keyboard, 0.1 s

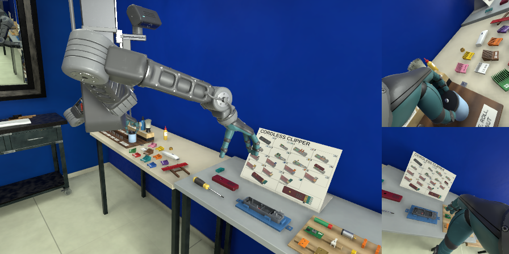R 169 317 740, 0 100 0, 92 0 39, 96, tips 15 -12 123, 21 106 124, 4 106 125, -13 107 122. L -431 577 1690, 0 100 0, -97 0 -23, 46, tips 16 -15 124, 23 -76 125, 6 -75 125, -10 -43 56. Base. Camera 1534, 1 30 95, 100 -3 0

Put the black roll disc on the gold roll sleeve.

L> z8 thumb 0 3 0 index 0 -3 0 middle 0 -3 0
